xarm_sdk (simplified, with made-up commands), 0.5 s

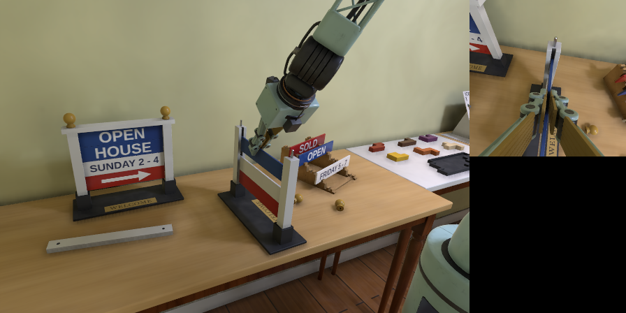R 368 -504 227, 1 -62 -79, -100 -2 0, 4. Base. Camera 809 238 566, -41 -82 -40, -90 43 4
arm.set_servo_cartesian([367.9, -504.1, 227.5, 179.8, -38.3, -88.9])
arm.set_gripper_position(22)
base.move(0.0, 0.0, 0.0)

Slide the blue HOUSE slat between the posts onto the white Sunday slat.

arm.set_servo_cartesian([368.2, -504.0, 206.5, 180.0, -37.8, -88.9])
arm.set_gripper_position(0)
base.move(0.0, -0.1, 0.0)
